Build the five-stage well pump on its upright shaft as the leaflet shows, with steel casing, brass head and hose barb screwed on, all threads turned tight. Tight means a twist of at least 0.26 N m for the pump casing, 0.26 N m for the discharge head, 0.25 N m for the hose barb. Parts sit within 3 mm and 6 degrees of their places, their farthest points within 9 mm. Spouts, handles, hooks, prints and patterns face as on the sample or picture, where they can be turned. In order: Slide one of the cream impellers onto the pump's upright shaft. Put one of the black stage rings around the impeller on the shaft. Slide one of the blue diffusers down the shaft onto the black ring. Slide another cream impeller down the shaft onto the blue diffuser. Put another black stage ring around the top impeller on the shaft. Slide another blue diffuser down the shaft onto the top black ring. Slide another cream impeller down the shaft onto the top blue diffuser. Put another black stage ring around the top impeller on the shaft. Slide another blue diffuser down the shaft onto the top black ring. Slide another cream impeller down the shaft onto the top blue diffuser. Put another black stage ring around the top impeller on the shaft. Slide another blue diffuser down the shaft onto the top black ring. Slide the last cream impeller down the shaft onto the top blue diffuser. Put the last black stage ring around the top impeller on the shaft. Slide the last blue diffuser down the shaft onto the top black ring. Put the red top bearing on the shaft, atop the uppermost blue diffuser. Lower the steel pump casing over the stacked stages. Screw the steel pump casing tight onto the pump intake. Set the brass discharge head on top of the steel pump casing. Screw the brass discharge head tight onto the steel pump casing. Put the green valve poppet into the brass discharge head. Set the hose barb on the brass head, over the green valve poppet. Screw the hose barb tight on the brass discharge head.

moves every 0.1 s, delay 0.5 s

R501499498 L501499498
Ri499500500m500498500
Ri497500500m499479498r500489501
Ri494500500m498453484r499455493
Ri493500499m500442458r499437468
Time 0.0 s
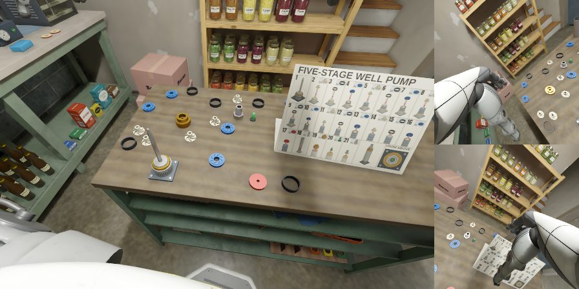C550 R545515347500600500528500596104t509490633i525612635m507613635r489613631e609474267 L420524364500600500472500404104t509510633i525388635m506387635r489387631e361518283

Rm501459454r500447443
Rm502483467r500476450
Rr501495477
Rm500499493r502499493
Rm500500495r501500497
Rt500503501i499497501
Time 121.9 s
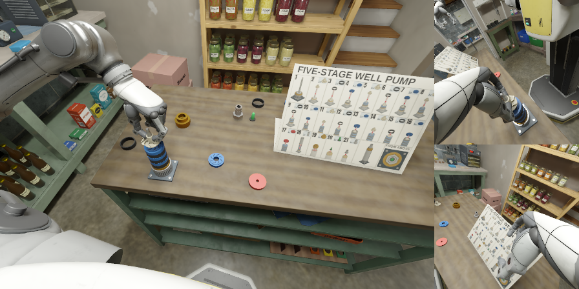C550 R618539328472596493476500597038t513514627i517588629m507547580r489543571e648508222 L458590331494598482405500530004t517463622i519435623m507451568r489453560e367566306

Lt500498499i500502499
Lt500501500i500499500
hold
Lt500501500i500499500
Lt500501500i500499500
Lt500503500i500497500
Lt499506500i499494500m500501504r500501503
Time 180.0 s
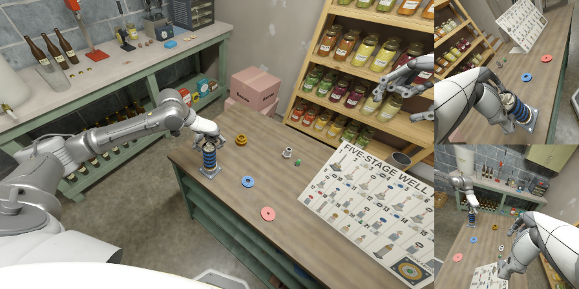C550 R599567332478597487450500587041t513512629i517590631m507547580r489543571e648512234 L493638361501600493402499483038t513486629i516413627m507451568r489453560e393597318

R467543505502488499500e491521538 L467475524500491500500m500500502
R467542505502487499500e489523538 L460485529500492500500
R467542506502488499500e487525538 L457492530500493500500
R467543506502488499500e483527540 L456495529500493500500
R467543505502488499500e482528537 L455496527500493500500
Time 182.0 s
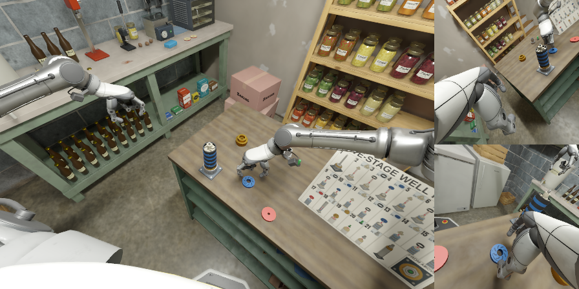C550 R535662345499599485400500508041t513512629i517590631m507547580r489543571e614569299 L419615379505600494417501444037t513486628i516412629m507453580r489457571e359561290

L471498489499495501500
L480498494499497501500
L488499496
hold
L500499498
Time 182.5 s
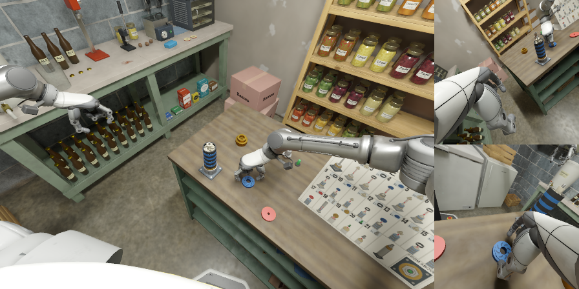C550 R533668346499599486400500501041t513512629i517590631m507547580r489543571e610575299 L395614366506600495424501435037t513486628i516412629m507453580r489457571e351551270

hold
hold
hold
hold
R501499499 L502498497
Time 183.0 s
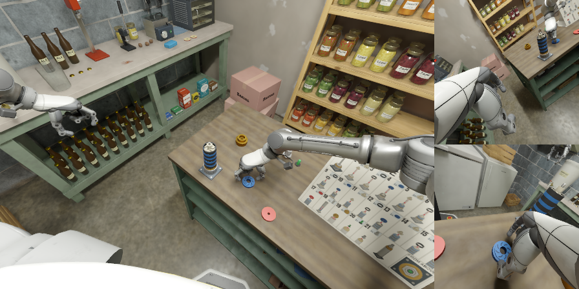C550 R534668346500599486400500502041t513512629i517590631m507547580r489543571e610575299 L385613363505600495427500431037t513486628i516412629m507453580r489457571e351554264

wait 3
R502504498
R503510498
R502512499
R501511499t501502498i500498498
R500508499t502507494i500494495
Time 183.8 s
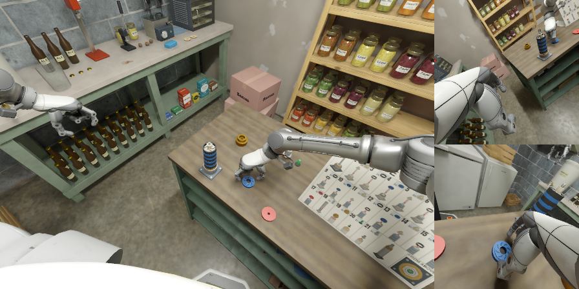C550 R534668346500599486400500502041t513512629i517590631m507547580r489543571e610575299 L385613363505600495427500431037t513486628i516412629m507453580r489457571e350554264

R500505498
R500503498t501504496i500495495
R501502499i500496497
R501502499t500499501i500499500
Rt499502503i500497501m500500499r500500499
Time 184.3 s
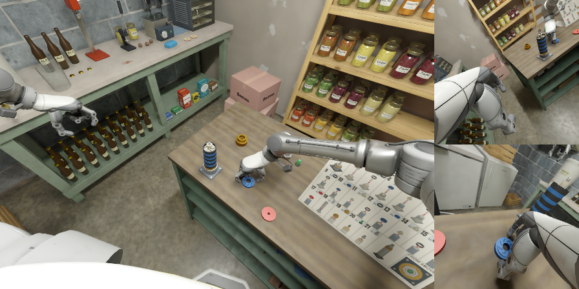C550 R534673346499599486400500502040t513512629i517590630m507547580r489543571e609579299 L385613363505600495427500431037t513486628i516412629m507453580r489457571e350554264

Rt500507503i501493500m500500496r500500497
Rt500510502i501491499
Rt500509500m500500497r500500497
Rt500509498i501491497m500500497r500500497
Rt500509498m500500497r500500497
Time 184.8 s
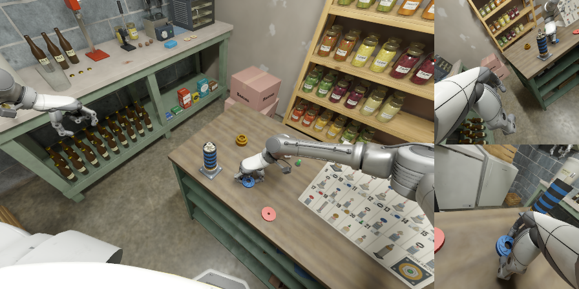C550 R534675346500599486400500502032t514517623i516583624m507547580r489543571e608580298 L385613363505600495427500431037t513486628i516412629m507453580r489457571e351554264

Rt500509499m500500497r500500497
R500500498t500509499m500500497r500501497e497499502
R500493498t500509499i501492498m500500497r500501497
R500484499t500510499m500500497r500501497 L501499498
R501469499t500510499i501493498m500500497r500501498
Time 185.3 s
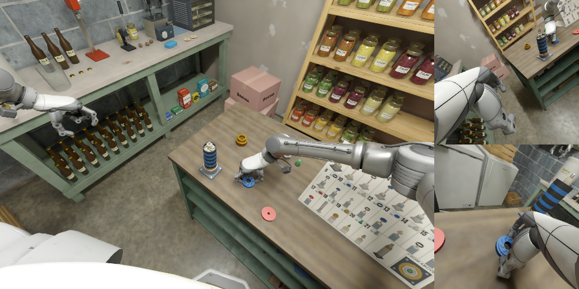C550 R534675346500599487400500502030t514519625i517581625m507547575r489543567e608580299 L385613363505600495427500431037t513486628i516412629m507453580r489457571e351554265

R500457499t500510499m500501498e510472503
R499450499t500510499i501492498m500501498r500502499e510467503
R498446499t500509499e509464503
R496445500t500509498
R494445502t500509498
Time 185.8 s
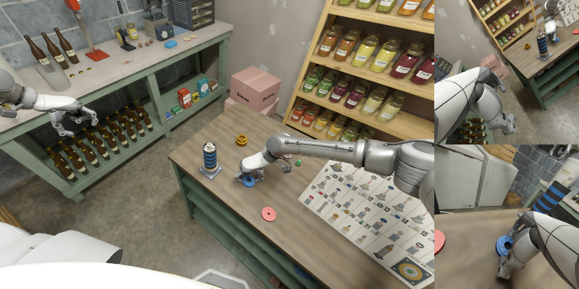C550 R534672346500599486400500502030t514518624i516581624m507548570r489545562e609577299 L385613363505600494427500431037t513486628i516412629m507453580r489457571e351554264

R490446503t500509498e496469506
R484448505t500509499
R475454509500501499500t500509499
R466463512t500509498
R457474515t500509498e464489520
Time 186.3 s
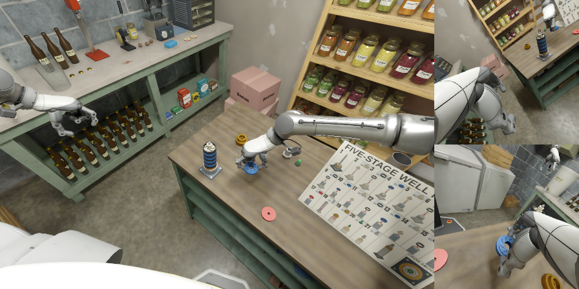C550 R533646346500599487400500502030t514519625i516582624m507549568r489547560e615559300 L385613363505600494427500431037t513486628i516412629m507453580r489457571e350554264

R453484517t500509498e457496522
R451492518500501500500t500509499e452501522
R453498516t499509499e454505517
R463508512501501500500t499509499e461511514
R476519508t499509498e472517508
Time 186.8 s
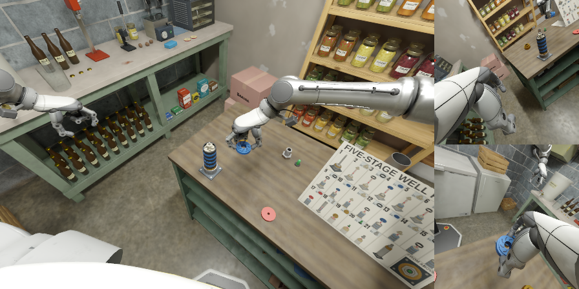C550 R522621351501599487400501503030t514519624i516582624m507549567r489547560e609545305 L385614363505600495427500431037t513486628i516412629m507453580r489457571e350554264

R489522503t499509498e481517505
R497517500t499509498
R501509499t499509499
Rt499509499
Rt499509499
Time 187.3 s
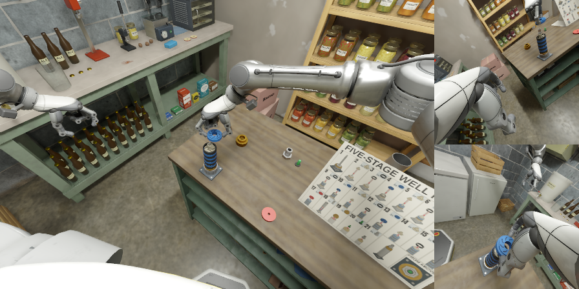C550 R498618360501599486400502504030t514519624i516582624m507549567r489547560e587545314 L385614363505600495427500431037t513486628i516412629m507453580r489457571e351554264

Rt499510499i501492499
Rt499510499
R501500499501501500500t499510498
R501502499t499509498
R501505498t499509498
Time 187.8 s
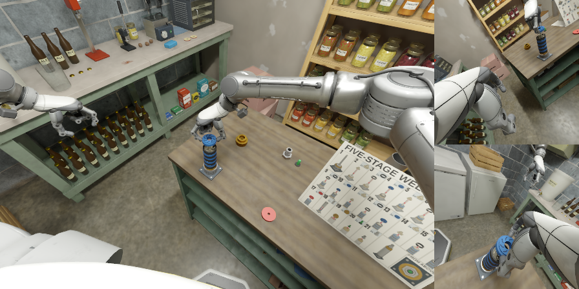C550 R494626361501599486400501504030t514519624i516582624m507549567r489547560e583550315 L385613363505600495427500431037t513486628i516412629m507453580r489457571e351554264

R501508498t499508499
R501508499t499508499
R500506499t499508499
R500503498t499509498
Rt499509498
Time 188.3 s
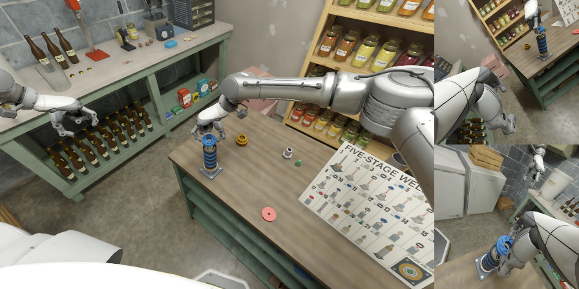C550 R494626361501599487400501505029t514520624i516582625m507549567r489547560e583550315 L385613363505600495427500431037t513486628i516412629m507453580r489457571e351554264

Rt499509498
Rt499508499
Rt499508499
R502499499t499508499i502491498
R503500499500500501500t499509498
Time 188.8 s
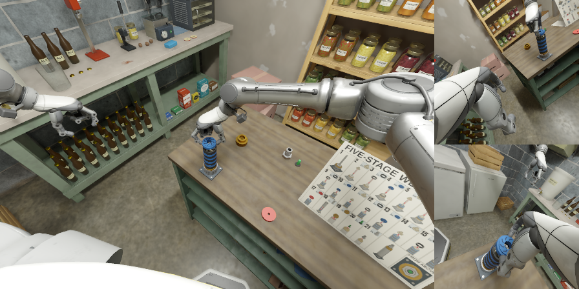C550 R494630361501599487400501505030t514520624i516582625m507549567r489547560e582553315 L385614363505600495427500431037t513486628i516412629m507453580r489457571e351554264

R502501498t499509498
R501503498t499509498
R501504498t499508499
R501504498t499508499
R500503499t499508499
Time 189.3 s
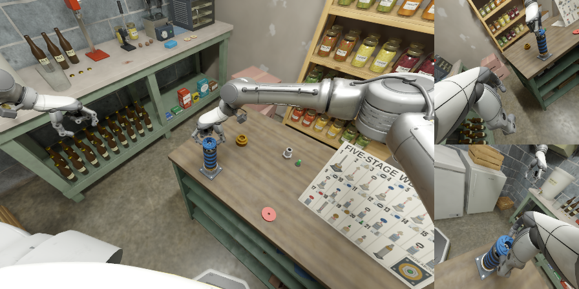C550 R494630362501599487400501505030t514520624i517582625m507549567r489547560e583553315 L385614363505600495427500431037t513486628i516412629m507453580r489457571e351554264

R500503499t499509498
R501503498t499509498
R502503498t499509498
Rt499508499
R501500499t499508499
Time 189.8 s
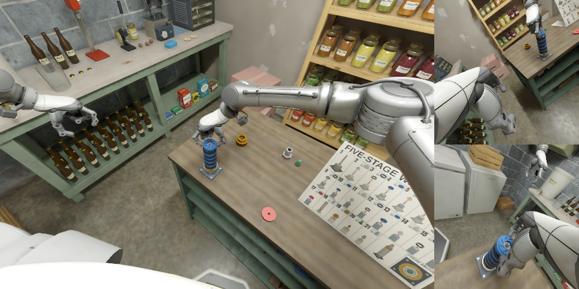C550 R495632361500599487400501505030t514520624i517582625m507549567r489547560e583555315 L385613363505600495427500431037t513486628i516412629m507453580r489457571e351554264

Rt499508499
Rt499509498
Rt499507499i500493499
Rt500502500i500498500
R501499498t500500501i500500501
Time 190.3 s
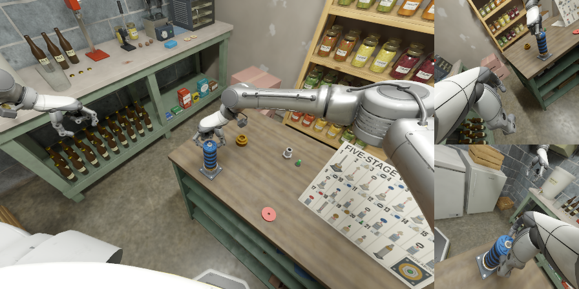C550 R495634361500599487400501505029t514520624i517582625m507549567r489547560e583556315 L385613363505600495427500431037t513486628i516412629m507453580r489457571e351554264

Rt500499501i501501501
Rt500499501
Ri500501502
Rt500498503i500502503
hold
Rt500498502i500501501m500499503r500499502
Rt499498500i499501500m500499506r500498505
R501498498i499502500m500499506r500499506
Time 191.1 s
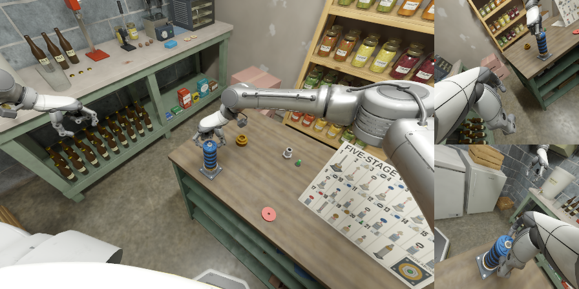C550 R495634361500599487400501505032t514518625i517584626m507549567r489547560e583556315 L385613363505600495427500431037t513486628i516412629m507453580r489457571e351554264

R501491498m500500507r500499506
R501482498t500498501i500502501m500500506r500499505
R502471497501498501500t499497502i500502502m500500505r500498504e502482501
R506467493501496501500i500502502r500499503
R519480481500492500500m500500502
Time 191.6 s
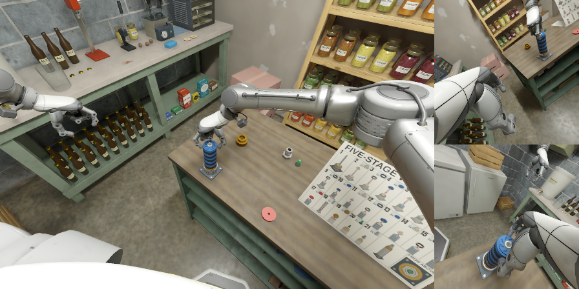C550 R495634361500599487400501505035t513515628i517586629m507547572r489545564e583556315 L385613363505600495427500431037t513486628i516412629m507453580r489457571e351554264

R532499470500490500500
R537514467500490500500e533507488
R538521467500491500500e531510487
R536525467500492500500e531513485
R535525467500492500500e528514485
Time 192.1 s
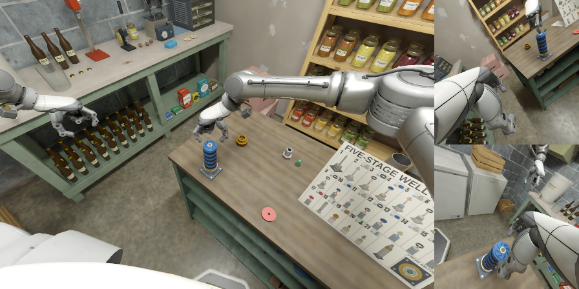C550 R497623360500599488400500500041t513512630i516590631m507547579r489543571e586549315 L385614363505600494427500431037t513486628i516412629m507453580r489457571e351554264

R535526467500492500500e527513484
R535526467500492500500
R535525467500492500500
R535525467500492500500
R534525468500493500500e521511482
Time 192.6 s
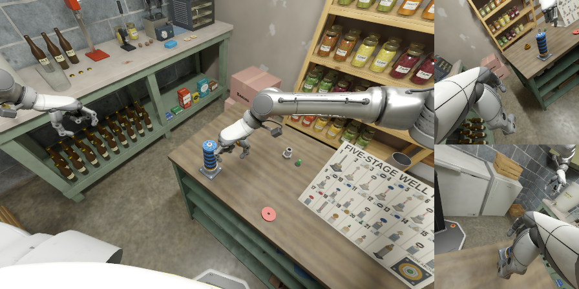C550 R515632343502599490401500484041t513512630i516590631m507547580r489544571e604551308 L385613363505600494427500431037t513486628i516412629m507453580r489457571e350554264

R534527469500493500500e519512482
R532529470500492500500e516514483
R528531473500492500500
R521531480500493500500
R514530486500494500500
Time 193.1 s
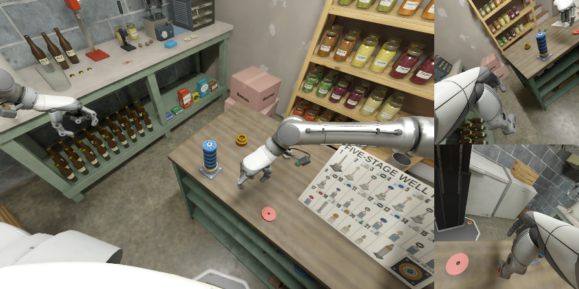C550 R534646326502600491405500469041t513512630i516590631m507547580r489544571e619558297 L385613363505600495427500431037t513486628i516412629m507453580r489457571e350554264

R508524492500495499500
R504517496501497499500
R501508499501499500500
hold
hold
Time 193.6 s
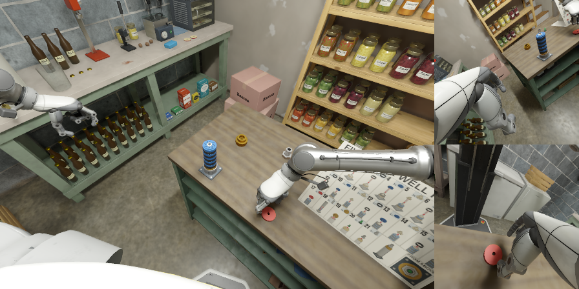C550 R548662313503600492410499457041t513512630i516590631m507547580r489544571e628566288 L385613363505600495427500431037t513486628i516412629m507453580r489457571e350554265

hold
R501505499
R501510498e495506503
R501512498500501499500
R500510499t501502498i500498498
R500507499500500500500t501505495i500495495
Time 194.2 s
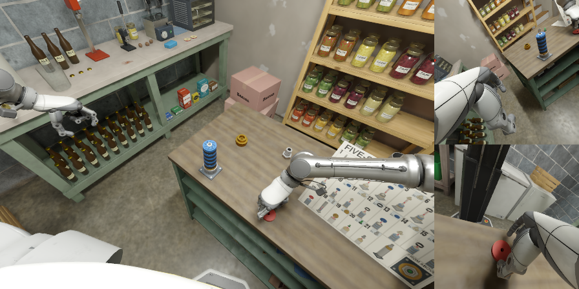C550 R549668312504600493411500454041t513512630i516590631m507547580r489544571e627571287 L385613363505600495427500431037t513486628i516412629m507453580r489457571e350554264

R501504499t501505495i500495495
R501503499t501504495i500496495
R500503499i500496497
R500502499t500501499i499500500
Rt499502504i500497501m500500499r500500499
